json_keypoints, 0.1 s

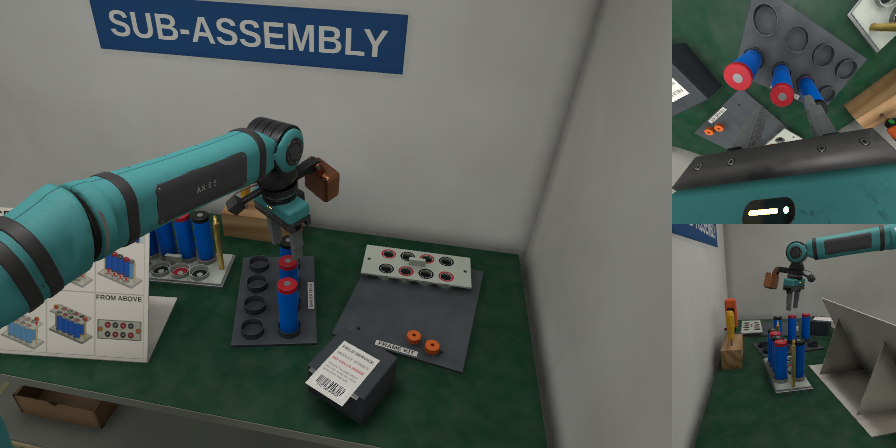R 658 -146 973, 8 -4 -100, 50 87 1, 54. Camera -72 -461 1587, 78 23 -58, 30 -95 2
{"arm": {"points": [648.4, -141.2, 1092.3, 639.9, -177.9, 972.5, 677.0, -113.8, 973.2]}}

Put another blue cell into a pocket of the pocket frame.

{"arm": {"points": [648.0, -143.6, 1087.6, 639.8, -181.1, 968.0, 676.9, -116.9, 968.3]}}
